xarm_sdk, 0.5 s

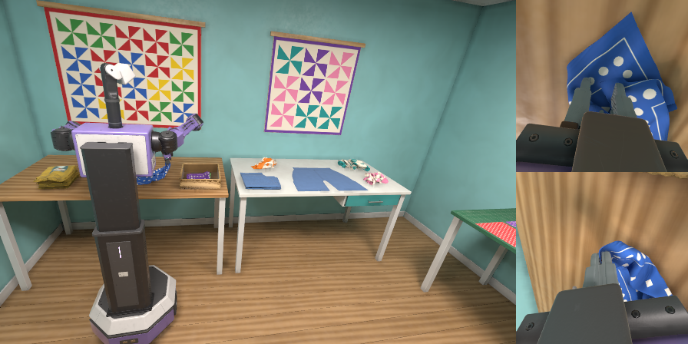R 590 -181 122, 51 2 -86, -81 -30 -50, 2. L 470 62 22, 5 0 -100, 100 -7 5, 30. Base. Camera -1328 -384 881, 89 -25 -39, -23 -97 9
right.set_servo_cartesian([590.4, -180.7, 121.9, -150.0, -7.9, -74.2])
right.set_gripper_position(17)
left.set_servo_cartesian([470.5, 62.0, 21.6, 177.2, 0.0, 85.7])
left.set_gripper_position(274)
base.move(0.0, 0.0, 0.0)

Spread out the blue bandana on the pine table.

right.set_servo_cartesian([590.3, -180.6, 121.9, -150.0, -7.9, -74.3])
right.set_gripper_position(4)
left.set_servo_cartesian([472.4, 61.6, 17.4, 177.1, 0.0, 85.7])
